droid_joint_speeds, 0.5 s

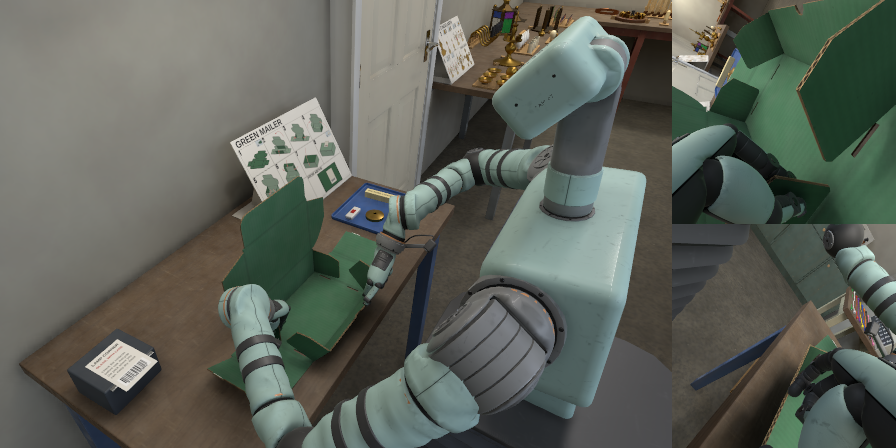R joints 51 52 -63 127 78 -63 4, 341 -50 86, 14 1 -99, -2 100 1, 31, tips 13 9 91, 13 69 92, 5 37 62. L joints 35 31 -27 92 89 -85 -35, 495 118 37, 21 0 -98, -2 100 0, 0, tips 12 -32 104, 18 -41 105, 3 -42 104. Torso joints 255. Base. Camera 21 599 804, 44 -68 -58, -84 -55 0

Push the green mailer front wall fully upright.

[-0.17, -0.08, -0.07, -0.18, -0.18, 0.15, -0.20, 0.62, 0.000, 0.000, 0.000, 0.000, 0.000, 0.000, 0.000, 0.000, 0.000, 0.00, 0.00, 0.00, 0.00, 0.00, 0.00, 0.00, 1.00, 0.000, 0.000, 0.000, 0.000, 0.000, 0.000, 0.000, 0.000, 0.000, 0.000, 0.000, 0.000, 0.000]
